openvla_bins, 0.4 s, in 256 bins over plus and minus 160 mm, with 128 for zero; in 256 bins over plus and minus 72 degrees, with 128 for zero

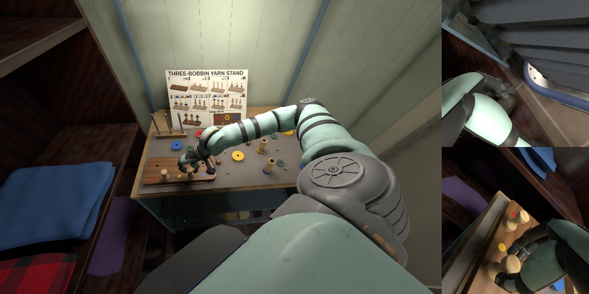R -121 93 597, -2 63 78, -99 -10 5, 26, tips 13 20 104, 17 59 105, 3 59 105. L -245 769 613, 1 82 57, 14 56 -82, 81, tips 13 10 103, 18 -89 104, 3 -90 105. Base. Head -36 48. Camera 1436, 3 -63 -77

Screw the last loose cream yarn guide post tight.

128 127 128 131 80 69 83 128 127 128 128 128 128 128 128 128 128 128 128 128 128 128 255 128 128 128 128 128 128 128 128 128 128 128 128 128 128
